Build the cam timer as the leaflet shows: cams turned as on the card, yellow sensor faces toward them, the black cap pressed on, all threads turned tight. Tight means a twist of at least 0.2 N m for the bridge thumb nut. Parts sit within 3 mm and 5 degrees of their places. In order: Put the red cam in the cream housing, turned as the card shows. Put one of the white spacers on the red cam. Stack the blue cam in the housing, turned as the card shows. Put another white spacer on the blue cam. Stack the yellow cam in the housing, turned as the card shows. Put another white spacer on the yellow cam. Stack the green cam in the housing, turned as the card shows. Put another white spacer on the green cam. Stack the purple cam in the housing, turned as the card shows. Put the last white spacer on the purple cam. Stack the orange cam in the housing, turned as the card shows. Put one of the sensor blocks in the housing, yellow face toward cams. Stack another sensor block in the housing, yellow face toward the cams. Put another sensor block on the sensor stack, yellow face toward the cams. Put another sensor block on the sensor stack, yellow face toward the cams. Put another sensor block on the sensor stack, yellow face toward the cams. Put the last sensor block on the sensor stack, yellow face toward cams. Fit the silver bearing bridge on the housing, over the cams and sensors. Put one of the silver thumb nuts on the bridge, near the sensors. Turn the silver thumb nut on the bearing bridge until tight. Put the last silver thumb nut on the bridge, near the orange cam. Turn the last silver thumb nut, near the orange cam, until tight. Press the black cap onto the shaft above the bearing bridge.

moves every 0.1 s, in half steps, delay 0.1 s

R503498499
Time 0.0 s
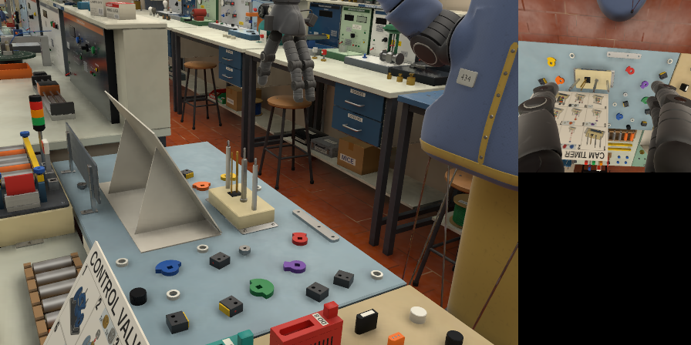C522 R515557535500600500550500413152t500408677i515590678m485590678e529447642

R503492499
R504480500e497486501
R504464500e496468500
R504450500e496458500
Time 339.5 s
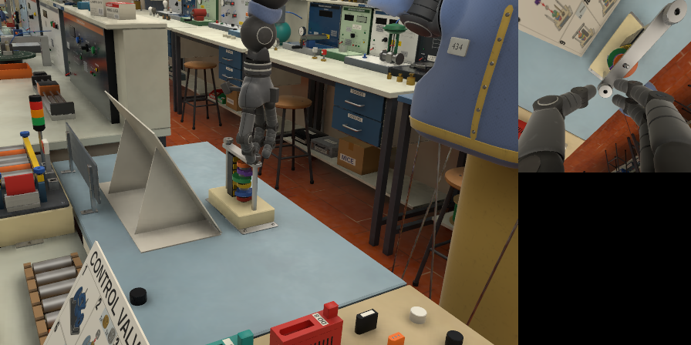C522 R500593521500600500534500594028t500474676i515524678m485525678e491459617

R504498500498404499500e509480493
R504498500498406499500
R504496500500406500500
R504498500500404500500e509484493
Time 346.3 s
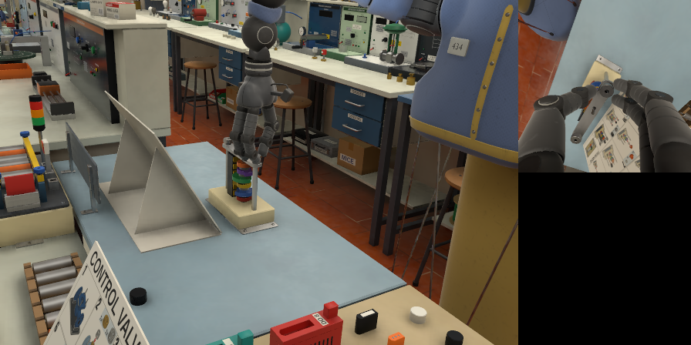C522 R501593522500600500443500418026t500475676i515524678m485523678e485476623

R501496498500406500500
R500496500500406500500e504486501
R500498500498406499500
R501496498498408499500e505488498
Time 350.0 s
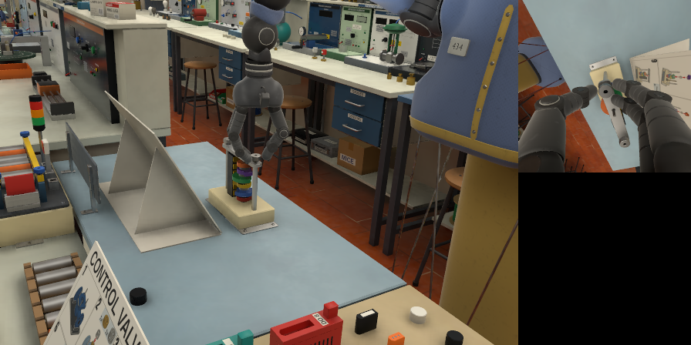C522 R501594521500600500401500487024t500476676i515522678m485523678e495451614

Rt500499500i500494500m500495500
R503496499500508500500t500499500i500499499m500495500
R503498499500534500500t500501500i500497499m500499500
R505498498500564500500t500507498i500494497m500496498e481540516
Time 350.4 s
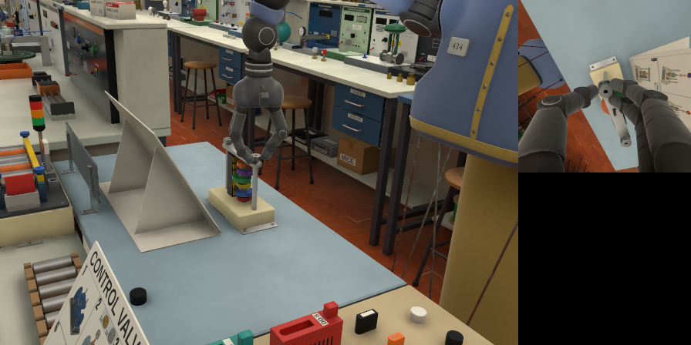C522 R501594521500600500400500491017t500478677i515518679m485517679e495451614

R503498497500580500500t500511497i500491497m500493497e474556522
R503498499500584500500t500513495i500489496m500489495
R503496499502588501500m500490496
R503496499502592501500
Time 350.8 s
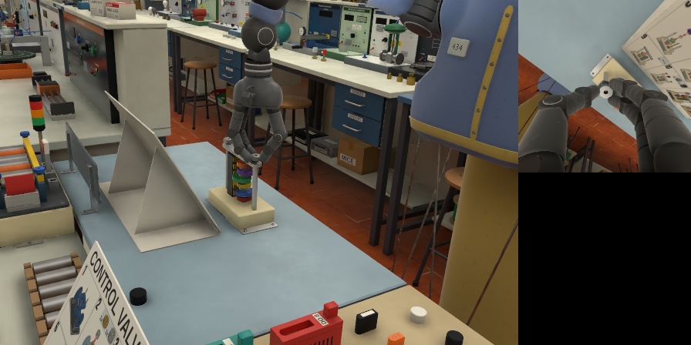C522 R501594521501600500410501544013t500480676i515516678m485516678e491459618

R503498499502596501500e490520509
R503498499502598501500
R503496499501598503500
R503496499499596502500e493520508
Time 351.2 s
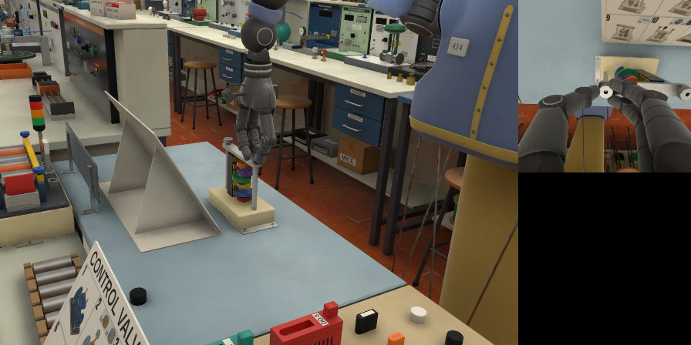C522 R501594520501600500461500592013t500481676i515516678m485516678e489464619

R502498501500596500500
R502496501500596500500
R502496501502594501500e495514502
R502496501502592501500e501498498
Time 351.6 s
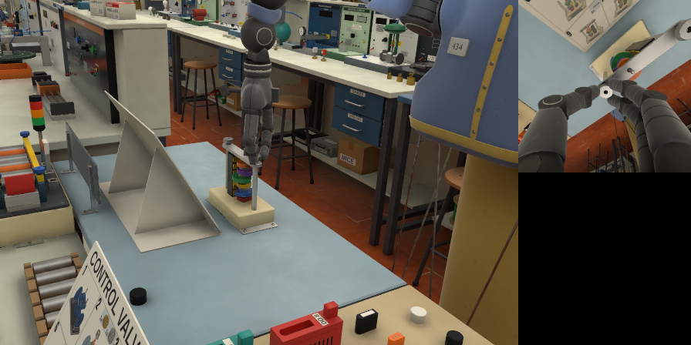C522 R500594521500600499532501595012t500481676i515516678m485516678e487468621

R502496501502592501500
R502496501500594500500e495516507
R502496501500596500500
R502496501500598500500e493520506
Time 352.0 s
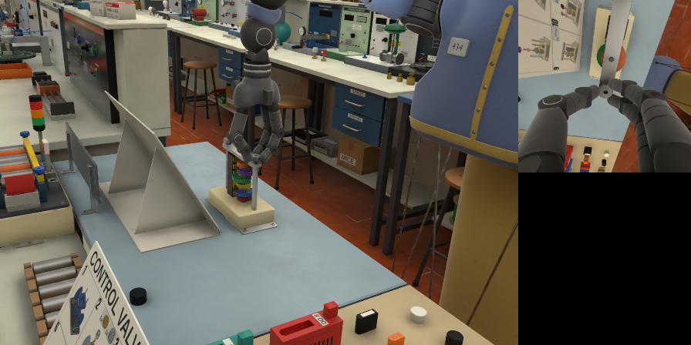C522 R500594521500600500586500551012t500481676i515515678m485516678e487469621

R502496501502598501500
R504496501502598501500e493518506
R504496501500596500500
R504496501500596500500e495520507
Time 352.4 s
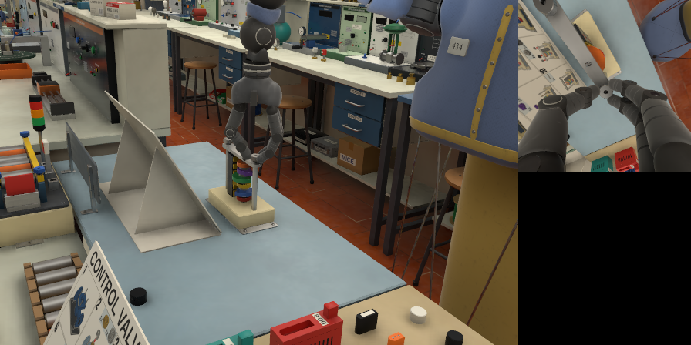C522 R500594521500600500598500480013t500481676i515516678m485516678e486473622

R504496501502594501500
R504496501502594501500e495516507
R506496502500594500500
R506496502500592500500e495520507
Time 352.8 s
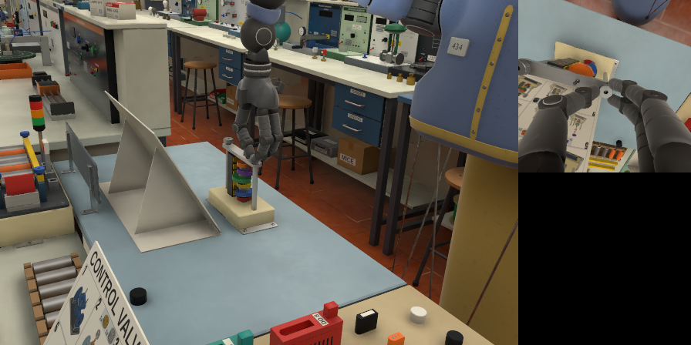C522 R500594521500600500568500426012t500481676i515516678m485516678e485476623

R506496502500592500500
R506496500502594501500e496512505
R506496500502594501500
R504496500502592501500
